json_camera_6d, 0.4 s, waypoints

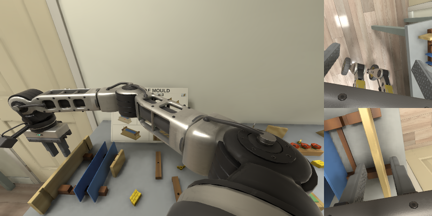R -375 165 434, 0 88 47, -100 -2 4, 36. L -458 217 -29, -11 66 74, 43 -65 63, 110. Base. Head -56 29. Camera 1327, 0 -88 -48
{"right": {"position": [-0.375, 0.165, 0.434], "rotation": [-0.046, 0.474, -0.879, -0.999, -0.018, 0.043], "gripper": 0.036}, "left": {"position": [-0.458, 0.217, -0.029], "rotation": [-0.899, -0.385, 0.211, 0.425, -0.646, 0.634], "gripper": 0.110}, "base": [0.000, 0.000, 0.000], "head": [-0.976, 0.499]}

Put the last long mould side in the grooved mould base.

{"right": {"position": [-0.378, 0.168, 0.437], "rotation": [-0.039, 0.474, -0.880, -0.999, -0.021, 0.033], "gripper": 0.036}, "left": {"position": [-0.458, 0.217, -0.029], "rotation": [-0.898, -0.385, 0.211, 0.426, -0.646, 0.634], "gripper": 0.110}, "base": [0.000, 0.000, 0.000], "head": [-0.976, 0.499]}
